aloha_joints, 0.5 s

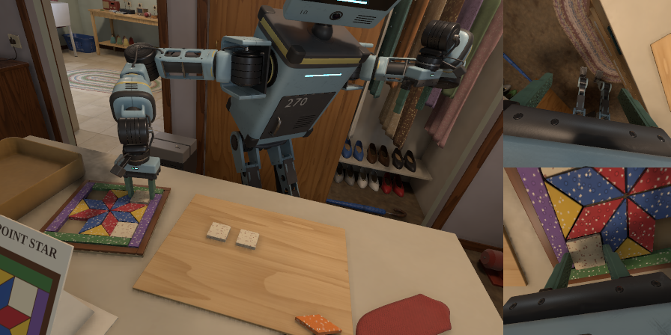R joints 119 130 -115 113 -101 71 18, 142 -623 814, 0 0 -100, -52 -85 0, 52. L joints 121 36 -66 114 106 -113 83, 406 149 1112, 0 0 -100, 0 -100 0, 110. Torso joints 420. Base. Camera 859 -741 1362, -69 49 -53, 52 85 11
[2.109, 0.622, -1.146, 1.996, 1.858, -1.966, 1.450, 1.00, 2.072, 2.264, -2.000, 1.980, -1.764, 1.240, 0.308, 0.47, 0.420, 0.000, 0.000, 0.000]

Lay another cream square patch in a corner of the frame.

[2.109, 0.622, -1.146, 1.996, 1.858, -1.966, 1.450, 1.00, 2.074, 2.260, -2.007, 1.975, -1.766, 1.233, 0.309, 0.61, 0.420, 0.000, 0.000, 0.000]
